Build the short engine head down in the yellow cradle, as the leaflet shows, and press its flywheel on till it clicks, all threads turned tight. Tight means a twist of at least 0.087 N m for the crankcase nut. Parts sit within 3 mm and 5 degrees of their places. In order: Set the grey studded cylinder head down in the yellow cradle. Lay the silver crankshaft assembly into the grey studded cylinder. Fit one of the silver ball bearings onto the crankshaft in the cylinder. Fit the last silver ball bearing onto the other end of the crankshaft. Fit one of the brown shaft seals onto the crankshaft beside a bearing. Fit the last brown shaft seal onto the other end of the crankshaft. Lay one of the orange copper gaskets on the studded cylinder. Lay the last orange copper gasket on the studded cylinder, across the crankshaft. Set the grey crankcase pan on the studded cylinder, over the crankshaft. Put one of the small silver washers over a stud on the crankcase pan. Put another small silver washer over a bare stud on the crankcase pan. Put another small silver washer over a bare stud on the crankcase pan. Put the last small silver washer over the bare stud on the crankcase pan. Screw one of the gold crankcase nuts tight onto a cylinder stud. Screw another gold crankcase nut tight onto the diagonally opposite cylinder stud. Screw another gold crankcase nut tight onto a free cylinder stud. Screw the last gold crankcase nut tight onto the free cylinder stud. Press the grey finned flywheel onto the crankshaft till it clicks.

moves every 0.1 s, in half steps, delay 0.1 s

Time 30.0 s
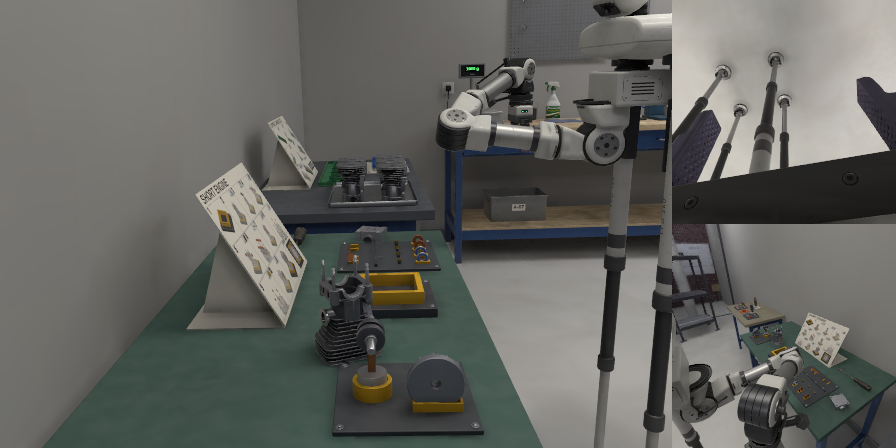C513 R634558718500600499504501600110e575534660

hold
R500494500
R500480500e500482500
R500464500e500464500
R500450500e500452500
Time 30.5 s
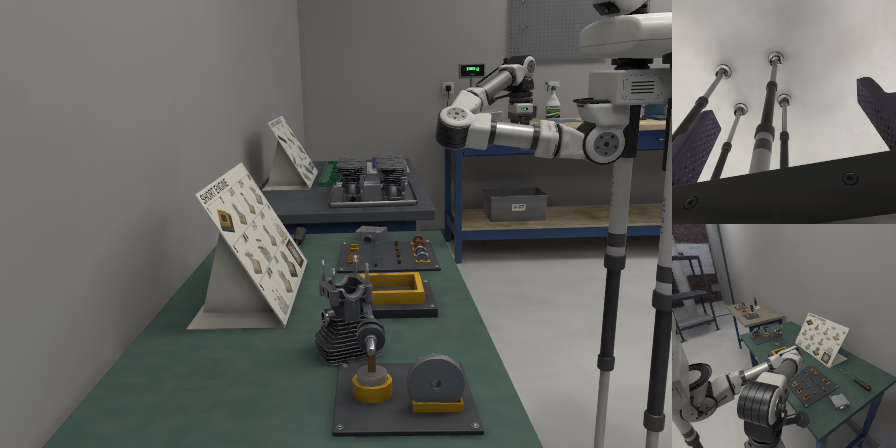C513 R634554718500600499504501600110e575531660

R500450500e500452500
R500454500e500454500
R500466500e498462499
R500482500e500476500
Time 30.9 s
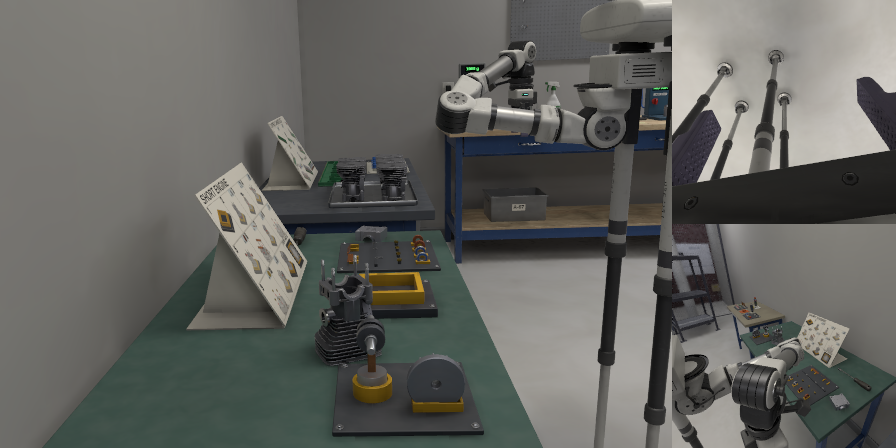C513 R634545718500600499504501600110e575523660

R500496500
hold
hold
hold
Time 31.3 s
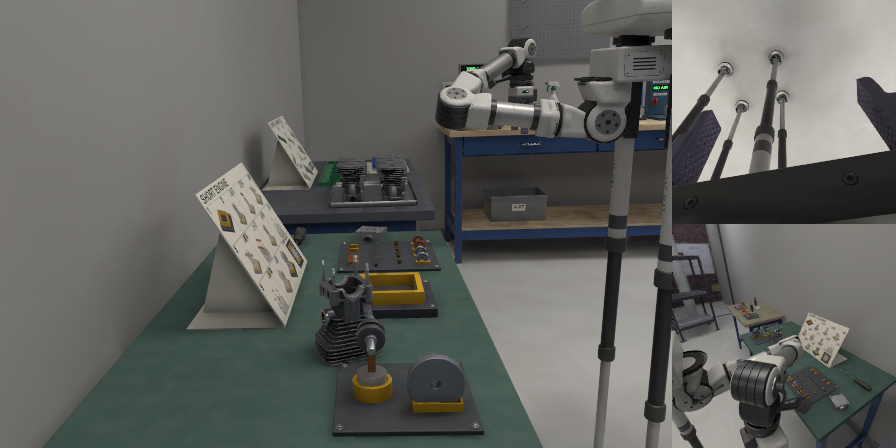C513 R634544718500600499504501600110e575521660

hold
B500501500
B502504500
B504508500
B506513500
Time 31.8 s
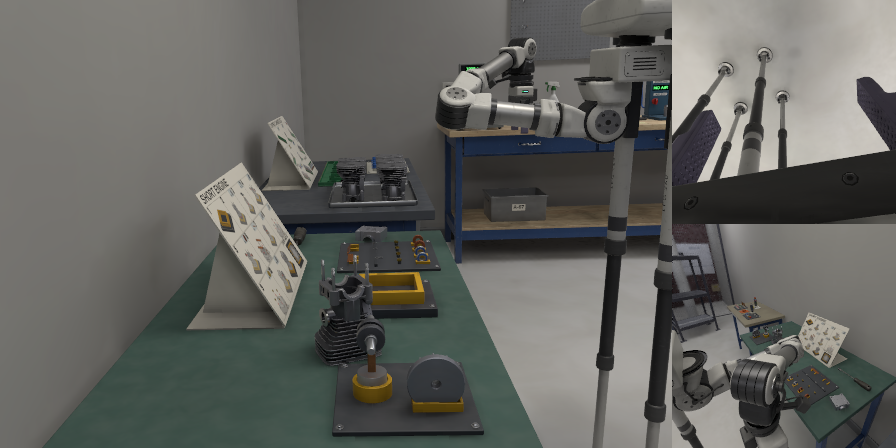C513 R633544717500600499504501600110e574521658

B508518500
B511523500
B513527501
B514531501
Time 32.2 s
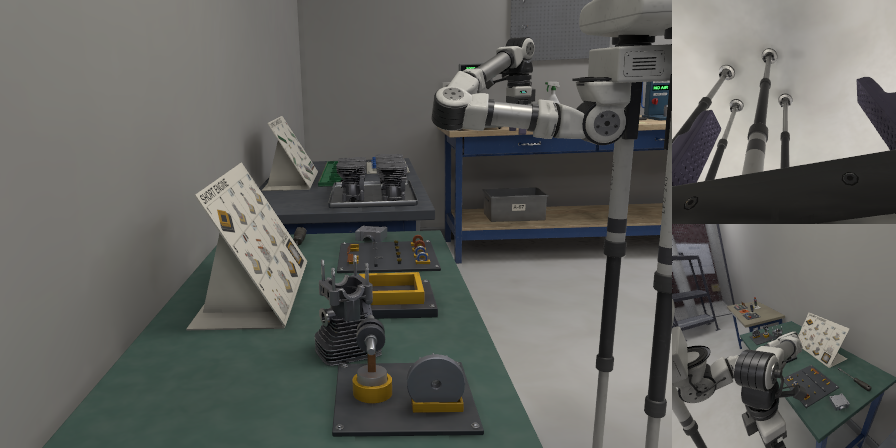C513 R629544708500600499504501600110e570520650

B516534500
B517538500
B519540500
B520543501
